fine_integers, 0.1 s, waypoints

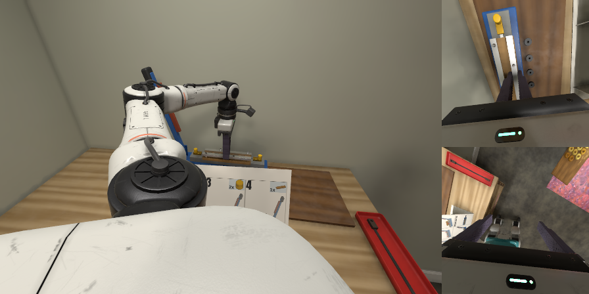R 435 -72 460, 0 0 -100, 0 -100 0, 128. L 228 731 117, 0 0 -100, -35 -94 0, 14. Base. Head 80 32. Camera 86 88 567, 15 83 -53, 98 -18 0
43468,-7164,46011,-31415,1,0,12800,22783,73137,11744,30906,-5620,-14,1403,0,0,0,13888,5596

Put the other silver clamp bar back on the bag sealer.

43428,-7294,45996,-31414,2,0,12800,22776,73129,11168,30858,-5668,-45,5,-8,-10,-1,13817,5575
